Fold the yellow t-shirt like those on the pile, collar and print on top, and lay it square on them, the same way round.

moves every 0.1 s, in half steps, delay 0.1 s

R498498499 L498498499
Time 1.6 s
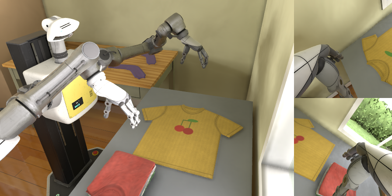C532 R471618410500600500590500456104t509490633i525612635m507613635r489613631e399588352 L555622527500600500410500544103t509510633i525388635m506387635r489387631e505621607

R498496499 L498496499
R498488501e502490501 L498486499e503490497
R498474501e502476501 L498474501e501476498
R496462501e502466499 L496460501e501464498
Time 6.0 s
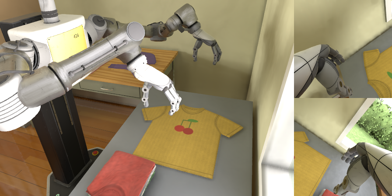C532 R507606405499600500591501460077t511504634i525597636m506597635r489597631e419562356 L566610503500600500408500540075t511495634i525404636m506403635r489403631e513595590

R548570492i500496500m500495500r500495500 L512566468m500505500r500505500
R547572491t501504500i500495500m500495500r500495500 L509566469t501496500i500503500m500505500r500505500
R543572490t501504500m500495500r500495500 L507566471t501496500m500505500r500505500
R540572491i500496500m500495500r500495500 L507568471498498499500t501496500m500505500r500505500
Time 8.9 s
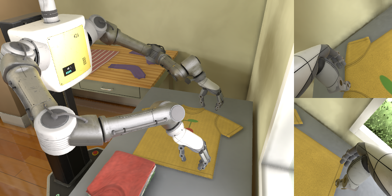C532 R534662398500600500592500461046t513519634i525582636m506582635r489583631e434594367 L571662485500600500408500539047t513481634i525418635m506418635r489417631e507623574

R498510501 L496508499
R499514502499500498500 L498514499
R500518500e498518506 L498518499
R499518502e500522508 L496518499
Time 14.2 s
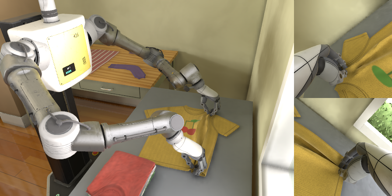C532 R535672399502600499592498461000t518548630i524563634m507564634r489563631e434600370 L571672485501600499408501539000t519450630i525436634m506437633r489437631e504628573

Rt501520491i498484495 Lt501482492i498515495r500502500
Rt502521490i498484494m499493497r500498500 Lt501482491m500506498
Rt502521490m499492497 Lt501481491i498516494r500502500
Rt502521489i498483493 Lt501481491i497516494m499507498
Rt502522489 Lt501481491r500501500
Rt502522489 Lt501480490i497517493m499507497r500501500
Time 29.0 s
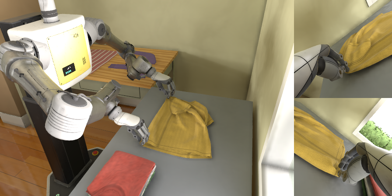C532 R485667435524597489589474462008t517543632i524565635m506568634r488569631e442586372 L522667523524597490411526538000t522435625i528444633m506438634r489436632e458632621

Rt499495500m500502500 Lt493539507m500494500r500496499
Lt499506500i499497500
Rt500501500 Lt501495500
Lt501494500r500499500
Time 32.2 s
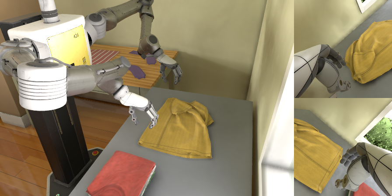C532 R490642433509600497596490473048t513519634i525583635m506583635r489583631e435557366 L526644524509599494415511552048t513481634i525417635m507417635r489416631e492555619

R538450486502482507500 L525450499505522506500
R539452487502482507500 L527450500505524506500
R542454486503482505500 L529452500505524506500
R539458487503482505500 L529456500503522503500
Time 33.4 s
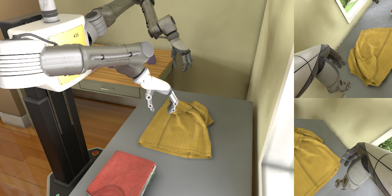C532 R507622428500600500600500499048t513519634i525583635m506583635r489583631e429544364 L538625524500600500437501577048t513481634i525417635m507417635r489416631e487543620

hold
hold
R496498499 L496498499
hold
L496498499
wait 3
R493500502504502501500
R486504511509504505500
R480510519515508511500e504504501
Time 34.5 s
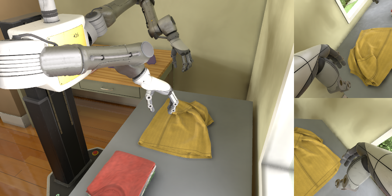C532 R507622428500600501600500498048t513519634i525583635m506583635r489583631e428545364 L538625524500600500437501577048t513481634i525417635m507417635r489416631e487543620

R473514527521510515500e504504501
R466514536528514519500e504508501
R459512546534520525500e504514499
R455510553541526531500e506516500
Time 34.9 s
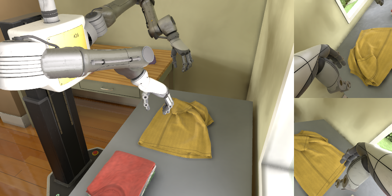C532 R503625433493599512599508493048t513519634i525583635m506583635r489583631e429545364 L538625524500600500437501577048t513481634i525417635m507417635r489416631e487543620

R455506559546530535500e505520497
R456500564550534540500e505522497
R459492567553542545500e505522497
R465484567556548550500e505526497
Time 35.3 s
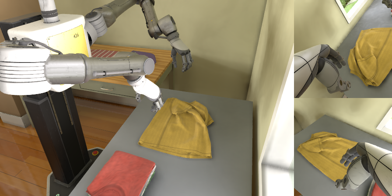C532 R493626448476584548590538479048t513519634i525583635m506583635r489583631e430548364 L538625524500600500437501577048t513481634i525417635m507417635r489416631e487543620

R476474566558554555500e502526494
R488468559559560560500e503530497
R505464552559566566500e502532494
R523464540558570570500e505534497
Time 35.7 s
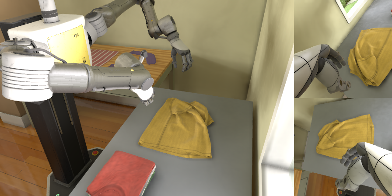C532 R488620464477547585558577474048t513519634i525583635m506583635r489583631e430552363 L538625524500600500437501577048t513481634i525417635m507417635r489416631e487543620

R544464528560574572500e503534497
R569458519560580572500e506532500
R600444509561584569500e508530500
R626426498562588563500e516524509
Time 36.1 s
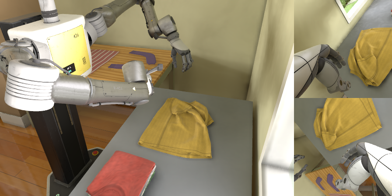C532 R499611471515503599503600496048t513519634i525583635m506583635r489583631e431558363 L538625524500600500437500577048t513481634i525417635m507417635r489416631e487543620

R641420484562592558500e519520512
R643428468561592560500e523518515
R632448452560590564500e523516515
R612476442559586568500e523522515
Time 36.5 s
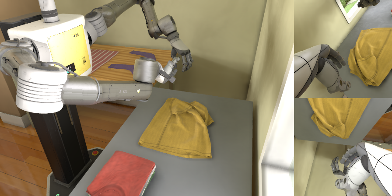C532 R530595467573485566475585547048t513519634i525583635m506583635r489583631e435560365 L538625524500600500437500577048t513481634i525417635m507417635r489416631e487543620

R587502439556582571500e521520515
R559530443553576574500e522520517
R539544447550572576500e520518517
R520554454548568577500e520516517
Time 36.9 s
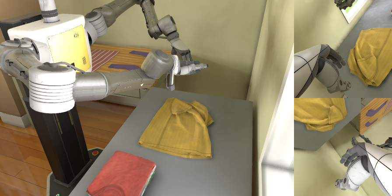C532 R549595454598508519479550584048t513519634i525583635m506583635r489583631e440563368 L538625524500600500437500577048t513481634i525417635m507417635r489416631e487543620

R503560457547566579500e518514516
R488558463545566578500e518514516
R476558470544562576500e515516513 Le506498495
R468548480541558571500e513512512
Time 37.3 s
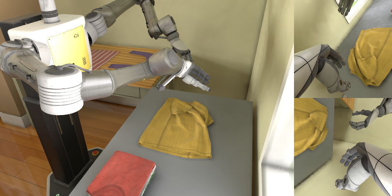C532 R551611442575564484513509599048t513519634i525583635m506583635r489583631e443566371 L538625524500600500437501577048t513481634i525417635m507417635r489416631e487543620

R463542491539552566500e510510509
R461530499533544558500e510510509
R461520503527536550500e508510509
R465516506522530544500e508510509
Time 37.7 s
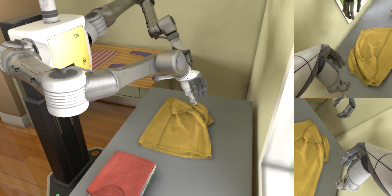C532 R543622440531594488548496587048t513519634i525583635m506583635r489583631e445568373 L538625524500600500437501577048t513481634i525417635m507417635r489416631e487543620

R469510507518524537500
R475506507513516527500
R482502505507510517500
R489500503504506507500
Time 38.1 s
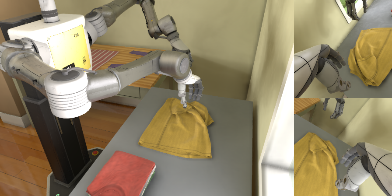C532 R535625442504600498564499577048t513519634i525583635m506583635r489583631e446569373 L538625524500600500437501577048t513481634i525417635m507417635r489416631e487543620

R494498498501502502500
hold
R498498499
hold
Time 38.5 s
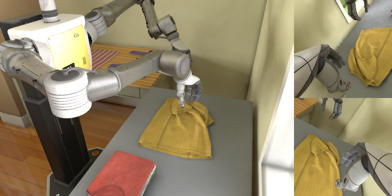C532 R534625443500600500566500575048t513519634i525583635m506583635r489583631e446569374 L538625524500600500437501577048t513481634i525417635m507417635r489416631e487543620

hold
hold
B500506500
B500519500
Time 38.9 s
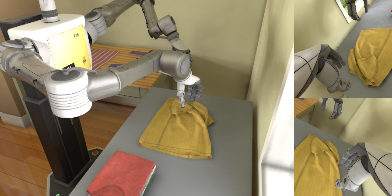C532 R534625443500600500566500575048t513519634i525583635m506583635r489583631e446569374 L538625524500600500437501577048t513481634i525417635m507417635r489416631e487543620

B500534500
B500546500
B500554500
B500558499
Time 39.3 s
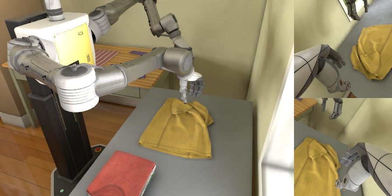C532 R539625453500600500566500575048t513519634i525583635m506583635r489583631e451569385 L543624534501600500437500577048t513481634i525417635m507417635r489416631e492543631

B500558499
B500554500
R495498494 B500545500
B500534500
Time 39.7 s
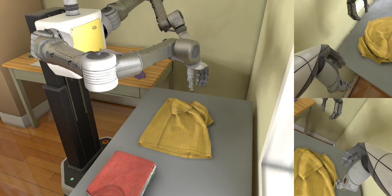C532 R550625475500600500566500575048t513519634i525583635m506583635r489583631e461569406 L554625556500600499437501578048t513481634i525417635m507417635r489416631e503543652

B500520500
hold
hold
hold
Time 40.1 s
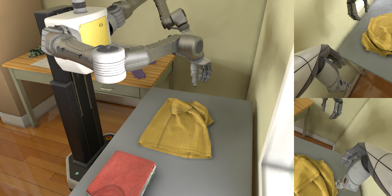C532 R554625484500600500566501575048t513519634i525583635m506583635r489583631e465569414 L558625565500600499437501578048t513481634i525417635m507417635r489416631e507543660

hold
hold
hold
hold
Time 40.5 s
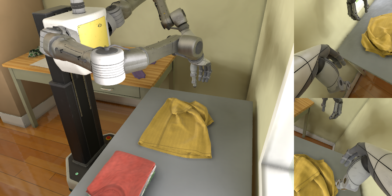C532 R554625483500600500566500575048t513519634i525583635m506583635r489583631e465569414 L557625564500600500437500578048t513481634i525417635m507417635r489416631e507543660

hold
hold
hold
L497498497500502500500
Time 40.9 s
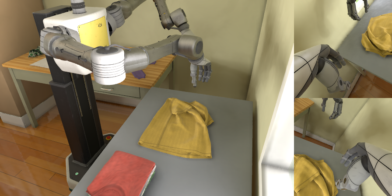C532 R554625483500600500566500575048t513519634i525583635m506583635r489583631e465569414 L558625564500600500437500578048t513481634i525417635m507417635r489416631e507543660

R499500502t500501500i500499500m500499500 L495498494500504500500t500499500r500501500
R501504504 L490498484500508500500i500501500m500501500
R505508506t500502500m500498500r500499500 L485498473500514500500i500502500m500502500
R510512509t500503500m500499500 L479500458500524500500t500496500m500501500r500501500
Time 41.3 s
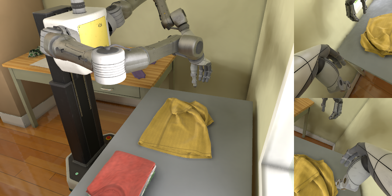C532 R554625483500600500566500575047t513519634i525583635m506583635r489583631e466569414 L557625564500600500438500579047t513481634i525417635m507417635r489417631e508543660

R513514512500498500500t500507499i500497500m500498499r500497500 L476502447500530500500t500499500m500501500r500501500
R514518517t500501500i500498500m500498500 L472506439500536500500t500497500i500502500m500501500r500502500
R516522517501498498500t500504500i500497500m500498500r500497500 L470508434500538500500t500493499i500505499m500503499r500503500
R516524517501498498500t500499500i500500501m500500501 L470510434500538500500t500499500i500502500m500502500
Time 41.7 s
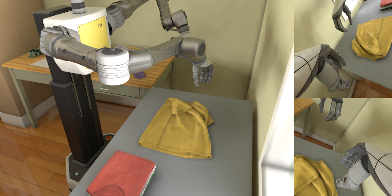C532 R557629486499600500565500576040t514524634i525580635m506580635r489581631e469572418 L553626553500600500456500590043t514478634i525419635m507419635r489418631e514542654

R514524515t500499500i500501500r500498500 L470512434500536500500t500496500i500503500m500502500r500502500e550490440
R512524514500498500500t500504500i500497500m500498500 L471514437500536500500t500502501i500499501m500500501
R513526512t500500501i500498500r500499500 L472518441500534500500t500499500i500501500r500502500
R511526514t500502500i500498500r500499500 L473520444500534500500t500501500m500502500r500501500
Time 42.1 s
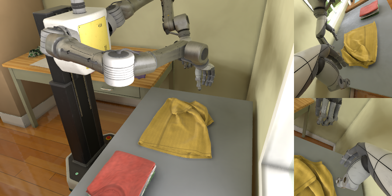C532 R561634489500600500564500577041t514523634i525580635m506580636r489579631e472575422 L547628542500600500479500598036t514475634i525423635m506421635r489421631e523540643

R509526511501498498500t500508498i500495499m500496499 L473522446500532500500r500501500
R507526511t500500499i500498500m500499500 L473522446498530499500
R506528508t500498500 L474524448498528499500m500501500r500501500e536496429
R506528508 L475526451500528500500t500496500i500502500e534498429
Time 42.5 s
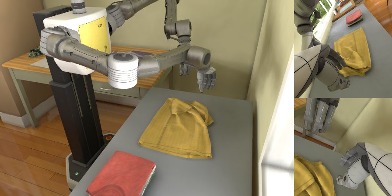C532 R564639491500600500563500578031t515529633i525575635m506576635r489577631e475579425 L542633530500600500502500600036t514475634i525423635m506422635r489422631e531540630

R505530506r500499500 L477526453500526500500t500499500i500501500m500501500e531504432
R505530506500498500500t500502500i500498500m500499500 L475534457500524500500t500497500i500501500m500501500
R504530507t500500501i501500500 L477540460500522500500t500501500
R503530505i500501500 L480548463500522500500
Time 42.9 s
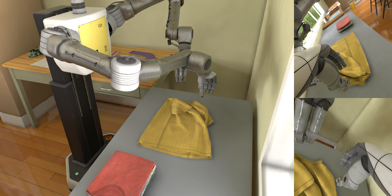C532 R566647493500600500563500578034t514525634i525576635m506577635r489577631e476583428 L537640519500600500524500597033t515473634i524424635m506424635r489423631e537541617

R503532505i500501500 L480550463500520500500t500502500
R501530504501498498500e504516514 L481552467500518500500
R499526502 L483548472499514498500
R498518499 L487540481499510498500
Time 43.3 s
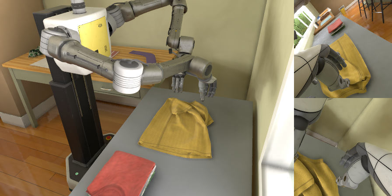C532 R567654494500600500562500579034t514525635i525576635m506576635r489576631e477587431 L533650512499600500538500593034t514475634i524424635m506424635r489423631e542548606

R498514501 L489530488500508500500
R498508501 L492516491
L495506496500502500500
L496500499
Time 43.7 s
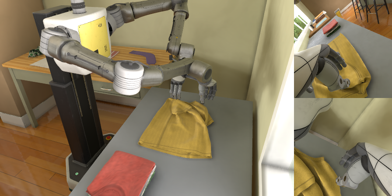C532 R567657495500600501562500579034t514525635i525576635m506576635r489576631e477589432 L532657509500600500544500590034t514475634i524424635m506424635r489423631e544554601

hold
hold
R496500499 L496500499
R496502499498502499500 L496504499
R494508498498506501500 L495508496498500499500
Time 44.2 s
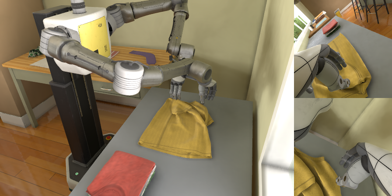C532 R567658495500600500562500579034t514525635i525576635m506576635r489576631e477589432 L532657509500600500544500590034t514475634i524424635m506424635r489423631e544554601

R492512498499508502500 L493514496e503510489
R490518497500508500500 L493518496e504514487
R491520495500508500500 L493520496e504516487
R492522498498506501500 L493520496498500501500e504522487
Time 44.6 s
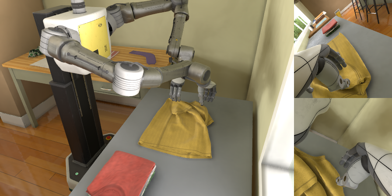C532 R566660494499600500565501576034t514525635i525576635m506576635r489576631e477590431 L531660508500600499544501590034t514475634i524424635m506424635r489423631e544555599

R494520498498506499500 L495518496e503518489
R496520501 L496520499e503520489
R496522499 L494520498e503518490
R496522499 L494520498e503518490
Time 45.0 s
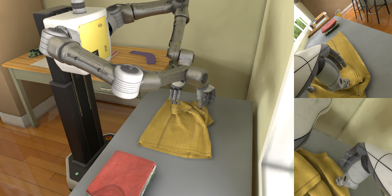C532 R565665494499600499568502573034t514525635i525576635m506576635r489576631e476593431 L531664508499600498544502590034t514475634i524424635m506424635r489423631e545558597

R496522499 L496520501e503520490
R498518499500500500500 L498518501e502520492
R498516499 L496516501e502520492
R498510499 L494510498e502516494
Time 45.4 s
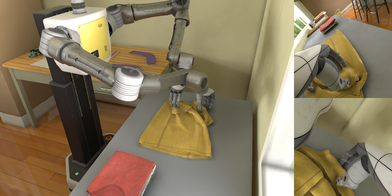C532 R565669494499600499568502573034t514525635i525576635m506576635r489576631e476596432 L531669508499600498544502590034t514475634i524424635m506424635r489423631e545561596

R498504501 L494506498
hold
Rt500500499
R496502499
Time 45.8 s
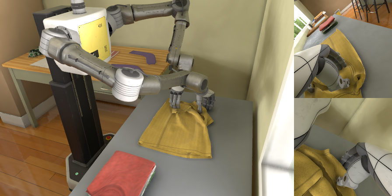C532 R566671494499600499568502573034t514525635i525576635m506576635r489576631e476597433 L531671508499600498544502590034t514475634i524424635m506424635r489423631e545563596

hold
Rt500502500i500498500m500498500r500498500 Lt500499500i500501500m500502500r500501500
Rm500499500r500496500 Lt500498500m500501500r500504500
Rt500506499i500496499m500498499r500494500 L496502499t500492499i500503500m500502500r500506500
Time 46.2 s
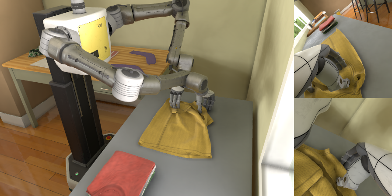C532 R565672493499600498568502573034t514525634i525576635m506575635r489576631e476597433 L531671508499600498544502590034t514475634i524425635m506424635r489423631e545563596

Rt500501500i500497500m500497500r500498500 Lt501487498i500506499m500503499
R498500501i500501500m500501500r500499500 L496502501t501486497i500507499m500504499r500504500
Rt500503500i500499500m500499500r500497500 Lt500489497i500507498m500505499r500503500
Rt501510498i499495498m500498499 Lt500493498r500504500
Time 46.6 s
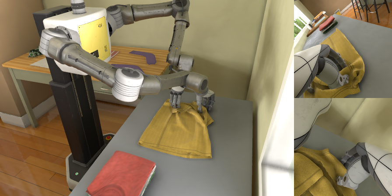C532 R566672494499600498568502573030t515527634i525573635m506573635r489572631e476597433 L531671508499600498544502590016t517462632i524431634m506428634r489430631e545563596

Rt501514497i499492498m500496499 Lt499497500m500503500
Rt501512497m500496499r500498500 Lt499498500i500502500m500502500
Rt500507499i500496500 Lt499497500m500503500r500502500
Rt499504499i500497500m500497500r500498500 Lt499496499i499503500m500503500r500503500
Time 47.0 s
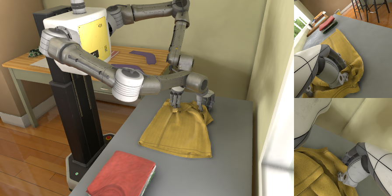C532 R566672494499600499568502573012t517539631i524566633m506570634r489568631e476597433 L531671508499600498544502590010t517459632i525435633m506431634r489433631e545563596

Rt499503500i500497500r500498500 Lt499496499i499503500m500504500
Rt499503500i500497500m500497500r500497500 Lt499496499i500503500r500503500
Rt499504500i500497500m500497500r500497500 Lt499496499i500503500m500503499
Rt499504499i500496500m500497500r500497500 Lt499495499i500503499m500503499r500503500
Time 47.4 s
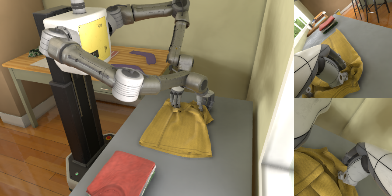C532 R566672494499600499568502573007t517542632i524563634m506567634r489565631e476597433 L531671508499600498544502590005t518457631i524437634m506434635r489436631e545563596

Rt499505499i500496499m500497500r500497500 Lt499495499i500504499m500503499
Rt500505499i500496499m500496500r500497500 Lt500495499
Rt500505499i499496499r500497500 Lt500495498m500503499r500502500
Rt500506498i499496499m500496499r500497500 Lt500494498i499504499m500503500r500502500
Rt500506498i499495499 Lt500494498
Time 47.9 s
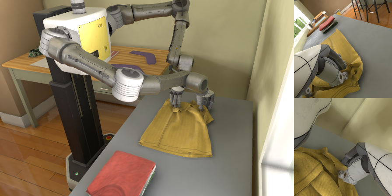C532 R566672494499600499568502573002t518543632i524561634m506563635r489560631e476597433 L531671508499600498544502590002t518456632i525438634m507436634r489438632e545563596

Rt500507498m500496499r500498500 Lt500494498
Rt500507498i500494498 Lt500494498i500504499m500503499r500502500
Rt500507498 Lt500494498i500505499
Rt500508498m500496499r500498500 Lt500494498
Rt500508497i499494498 Lt500493498r500502499
Rt500508497 Lt500493498m500503499
Rt500508497i499493498m500496498 Lt500493498
Rt500508497 Lt500493497i499505498
Rt500508497 Lt500492497m500503499r500502500
Rt500509497 Lt500492497
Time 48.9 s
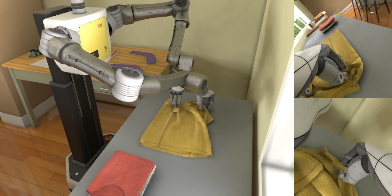C532 R566672494499600499568502573001t517543632i525560635m507562635r489557632e476597433 L531671508499600498544502590002t518456632i525439634m507437634r489440632e545563596

R496498499t500509497 L496500499t500492497
R496494499t500509497 L494496498t500492497
R497484497t500509497 L495486496t500492497
R497472495t500509497 L493476496t500492498
R494460492t500509497 L490464493t500493498
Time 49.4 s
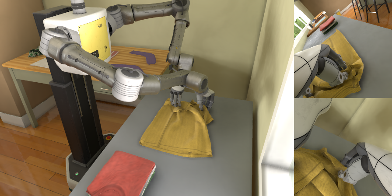C532 R565670493499600499568502573001t517543633i525560635m507562635r489557632e476596432 L531669507499600498544502590001t518456632i525439634m507438634r489441632e545562596

R493452489t500509497m500496498 L488456490t500493498
R491448487t500509497r500499500 L489452488t500492497m499503499
R491450487t500509497e502468488 L486452490t500492497
R492450485t500509497 L485454487t500492497
